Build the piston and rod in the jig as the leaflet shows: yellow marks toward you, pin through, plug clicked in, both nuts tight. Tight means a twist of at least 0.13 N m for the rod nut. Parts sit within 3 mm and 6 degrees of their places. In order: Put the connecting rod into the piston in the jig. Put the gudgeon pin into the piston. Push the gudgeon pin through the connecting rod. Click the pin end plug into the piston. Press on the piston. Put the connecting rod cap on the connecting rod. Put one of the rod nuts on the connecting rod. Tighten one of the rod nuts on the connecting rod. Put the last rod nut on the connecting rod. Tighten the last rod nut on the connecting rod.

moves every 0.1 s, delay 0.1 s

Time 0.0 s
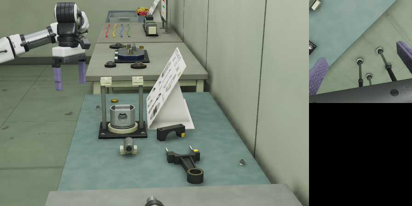C518 R432596594501600495453496412110e421560683

hold
B501498501
B502494504
B504487508
B507480512
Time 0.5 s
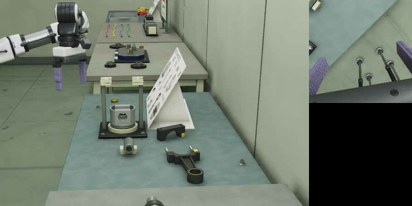C518 R433596593501600495454496412110e421560683

B509473515
B511468518
B512464520
B513461523
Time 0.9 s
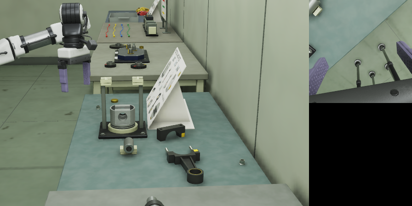C518 R438596588502600495458496410110e422560678

B514459524
B515458525
B515458525
B515459524
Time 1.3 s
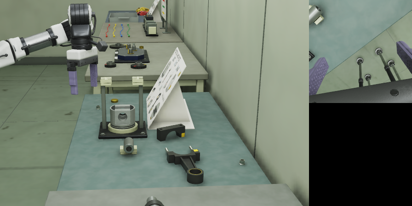C518 R446596582502600495464496407110e423560670

B514461523
B512464521
B510469519
B509474515
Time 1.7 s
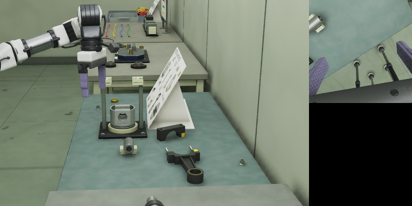C518 R454596576502600495471496404110e426560661

B507480512
B505486508
B502493504
hold
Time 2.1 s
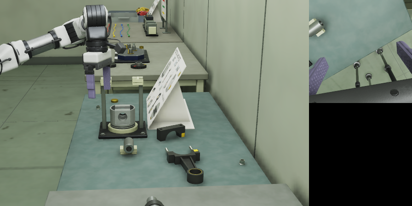C518 R458596573502600495473496404110e427560659

hold
hold
hold
R501501500
R508504500
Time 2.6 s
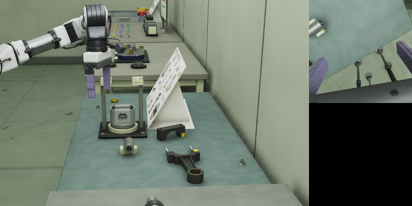C518 R458596574502600495473496404110e427560658

R518509501500501500500
R531517501501506500500
R542522502501513500488
R550528502501520499500
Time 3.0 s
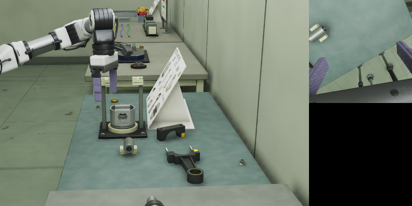C518 R465599574502600496470497405110e429562657

R556530503502525499472
R559532503502528499500
R559531504502529499463
R559532505502528499500
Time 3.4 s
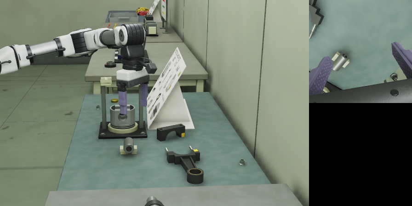C518 R487611575501600497440498420089e435569649

R558533505502528499486
R555537505501529499500
R551540505501528499500
R543541506501525499500
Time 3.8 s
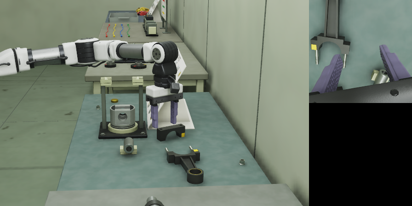C518 R510625577500600499414499450060e441575635

R535538504501521499500
R524533503501515499500
R516527502501509499500
R509519501
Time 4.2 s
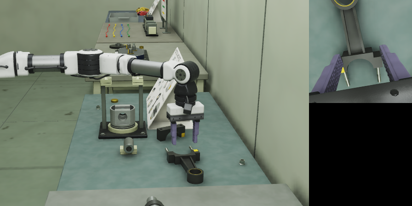C518 R525641579499600500403499478060e445582620

R504512500500501499500
R501506500
hold
hold
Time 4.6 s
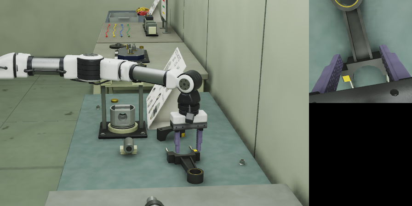C518 R527647580500600501402500481060e445585617

hold
R500503499
R500509499
R500516499
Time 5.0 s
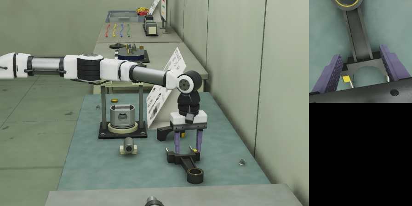C518 R527648580501600500402501481060e445586617

R501521499
R501524499
R500524499500501501500
R500519499
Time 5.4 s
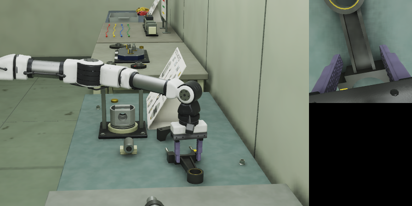C518 R528656579500600500402500481060e445589615

R500513499
R501506501
hold
R500500500
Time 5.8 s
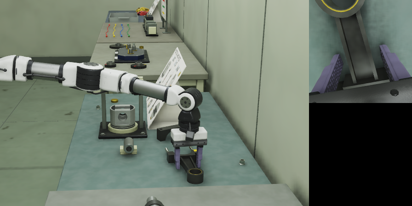C518 R528661579500600500402500482060e445592613

R500500499500500500460
R500500500500500500460
R500500500500500500460
hold
R500500500500500500460
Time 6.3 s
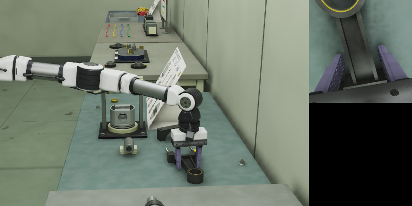C518 R528661579500600500402500482047e445592613

R500500500500500500465
hold
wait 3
R498485501
R495470502499499500500
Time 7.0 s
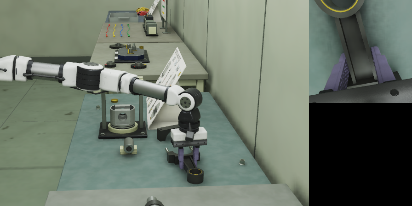C518 R528661579500600500402500482035e445591614

R491453504497494499500
R485443505495489499500
R483449506493486500500
R484460506491484501500
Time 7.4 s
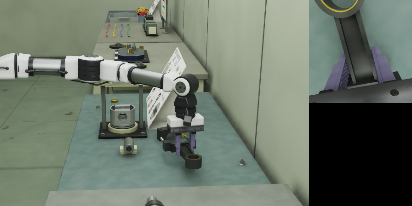C518 R523644581501600495404499471035e443584629

R484469505491483502500
R485470505491483502500
R484471504491483503500e489501527
R484471505490483503500e489504527
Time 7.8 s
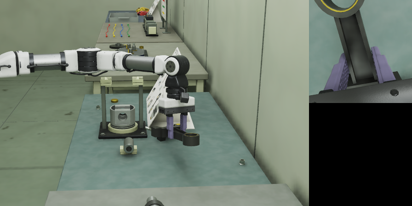C518 R517635582501599484412493452035e440582639

R484473505490483504500e488502526
R484472506490483504500e488501525
R484471506490483505500e487500524
R483472506490484505500e487500523
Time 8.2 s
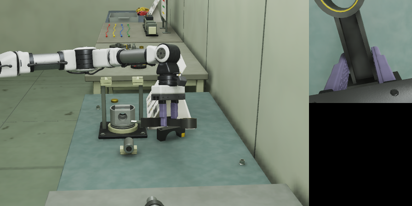C518 R511625584502596471428481434035e435584650

R483474507490484506500e486499523
R483473507490484507500
R483474508490484507500
R483474508490485507500
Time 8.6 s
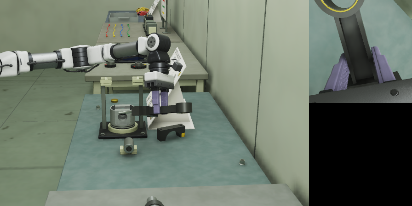C518 R504616587503591458447466422035e429585660

R482475508490485508500
R482474509490486509500
R482475509490486509500
R482476510490486510500
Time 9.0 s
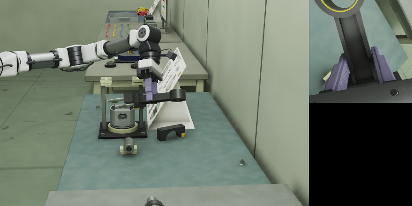C518 R497607590504585447470450419035e423586668

R482477510489486510500
R482477511489487510500
R481477512489487511500
R481478512490488512500
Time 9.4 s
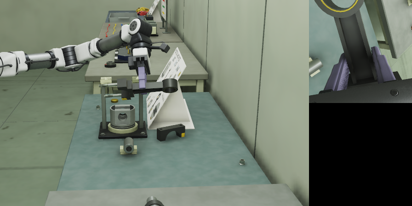C518 R489599594505577436494436423035e416588675

R481479513490488512500
R481480513489488512500
R481481515489488512500
R481481516489489513500
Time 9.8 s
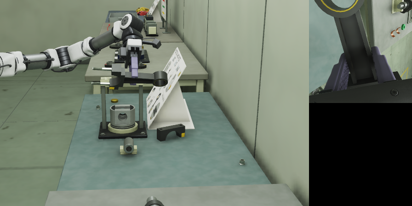C518 R482591598506567426519427435035e407591681

R481484518490490514500
R483486520489490514500
R485488522489491513500
R486490523489491514500
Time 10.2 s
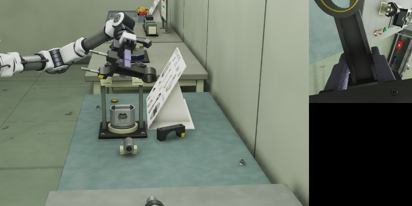C518 R473585607506555417546425453035e396595688

R488493524490491515500
R490496526489492515500
R492498527489493515500
R493499527489493515500
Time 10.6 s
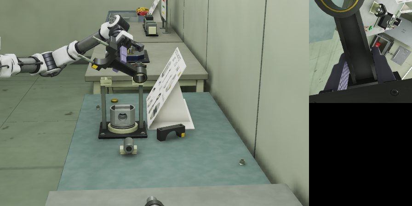C518 R469584615506545411564430469035e389599690

R494501526490493515500
R495502526490493515500
R496503526489494516500
R498504526489495516500
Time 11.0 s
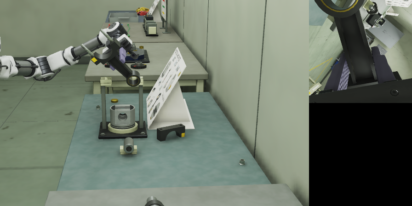C518 R467585627507532406582444488035e380605692

R499505525489496516500
R500506525489496516500
R500507525489497517500
R500507525490497517500
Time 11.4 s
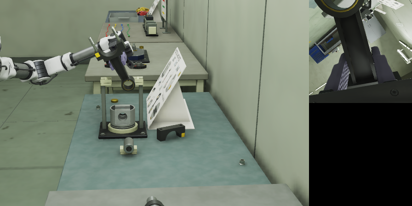C518 R466588637507520402592461499035e378607692

R501508526490498516500
R502509527490498516500
R502512529490499515500
R502515531492499512500
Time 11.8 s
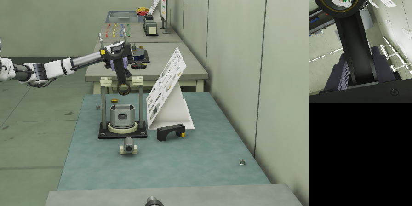C518 R467592648507507401599485506035e376610691

R502516528495500507500
R501515521497500504500
R500511512
R500506505
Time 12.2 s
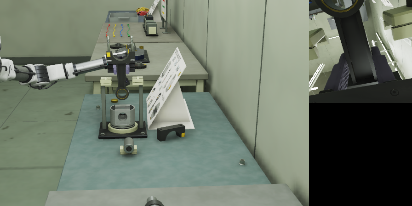C518 R468600659508500400600499508035e378611690

R500501501
hold
hold
hold
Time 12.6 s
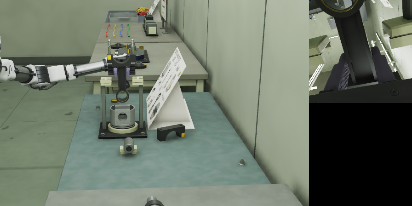C518 R468602661508500400600499508035e379612690

hold
R499497500499500500500
hold
R499496500
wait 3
R499498500
hold
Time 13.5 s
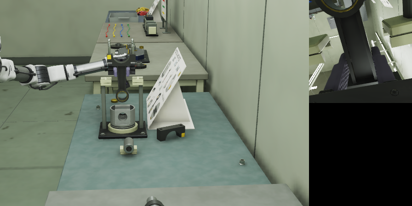C518 R468602661508500400600499508035e379611690

R499499499
R499501499
R499503499
R500503499
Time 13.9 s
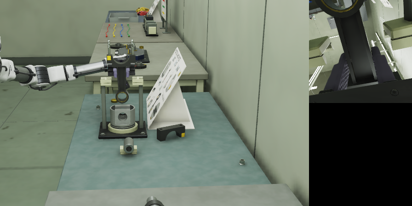C518 R468603661508500400600499508035e378612690

R500503499499501500500
R500503499
R499503499
R499503499
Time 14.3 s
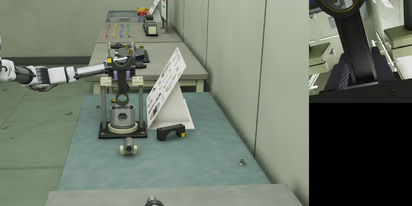C518 R468606660507500400600499507035e379613689

R499503499
R499503500
R499503500
R499503500
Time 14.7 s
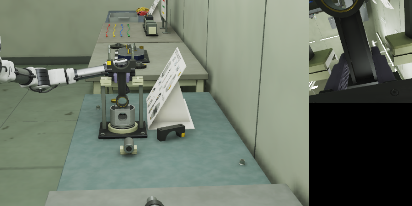C518 R468608660507500400600499507035e379614689

R500503500
R500503500
R500503500
R499503499
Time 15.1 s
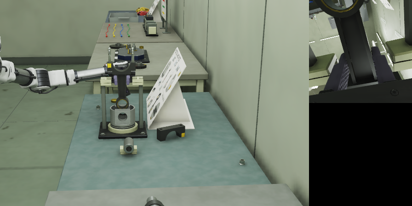C518 R468611660507500400600499507035e379615688

R499503499
R499503500
R500502500
R500502500
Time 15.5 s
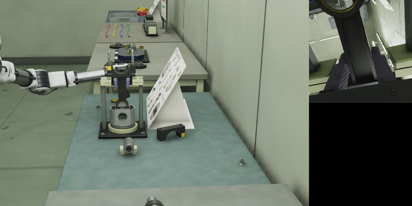C518 R468613660507500400600499507035e379616688

R499503500
R499503500
R500503500
R500503499
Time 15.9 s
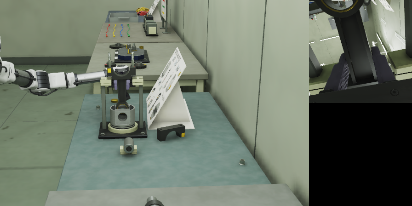C518 R468615660507500400600499507035e379617688

R499503499
R499503500
R499503500
R500503500
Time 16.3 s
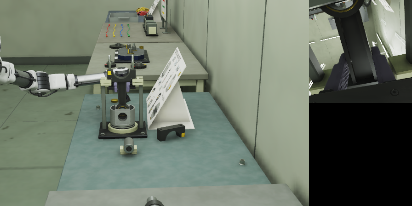C518 R468617660507500400600499507035e379618687

R500503500
R500503500
R499503499
R499503499
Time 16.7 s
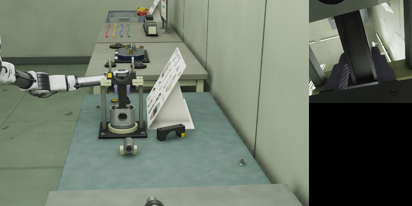C518 R468620660507500400600499507035e380619687

R499503500
R499501500
R500501500
hold
R500498500
hold
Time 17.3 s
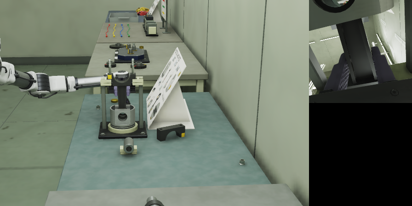C518 R468621660507499400600500507035e380619686

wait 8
R500500500500500500511
hold
hold
hold
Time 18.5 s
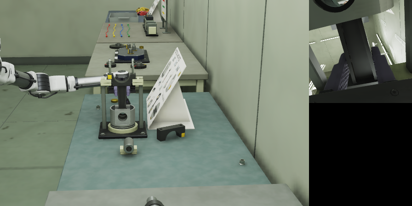C518 R468621660507500400600500507046e380619686

hold
hold
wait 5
R500501500
hold
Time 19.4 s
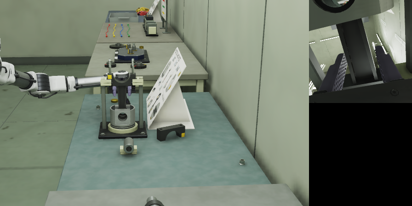C518 R468621660507500400600500507046e380619686

hold
hold
R499499513
R498495526
R496484534
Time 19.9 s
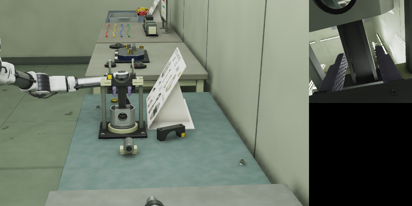C518 R467621664507500400600500507046e381617687

R494471532
R495456520
R498448505
R502451485
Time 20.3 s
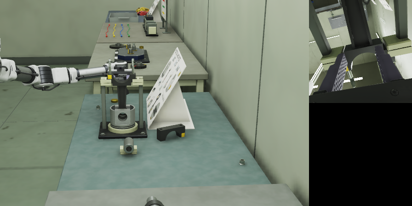C518 R466610674507500400600500507046e383610689

R504460471
R505473466
R505483471
R503492483
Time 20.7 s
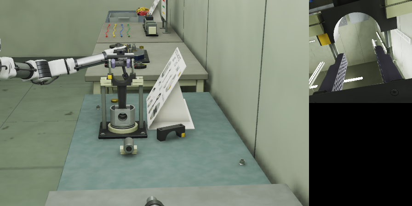C518 R467593665507500400600500507046e380606691

R501497494
hold
hold
R500498500
R500492500e500491500
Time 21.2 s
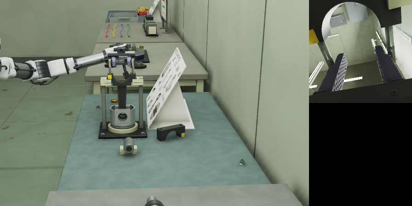C518 R468591660507500400600500507046e379607691

R500483500e500482500
R499475500e500476500
R499473500e500475501
R500474500e500476501
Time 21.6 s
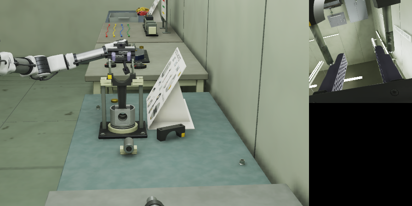C518 R468583660507500400600500507046e379598691

R500478500e500478500
R500482500e500480499
R500488500e500484499
R500495500
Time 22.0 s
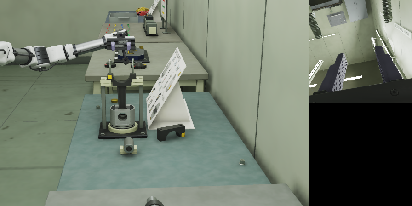C518 R468574660507500400600500507046e379590691

hold
hold
hold
hold
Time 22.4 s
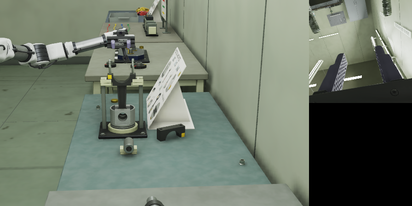C518 R468574660507500400600500507046e379589691

R504501485503500496500
R507504471506500491500
R509506464512502483500
R508507466517503476500
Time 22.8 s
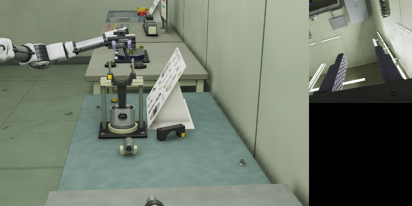C518 R469575654507503400600494506046e380590691

R508508468520505472500
R507510470520506471500
R507511472520508472500
R507512473520510473500
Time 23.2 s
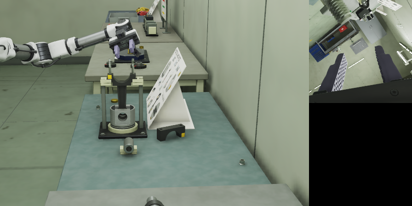C518 R472578641506527404590457493046e383588691

R507513474521512473500
R506514474521514474503
R506515475520516476500
R506517476520517477504
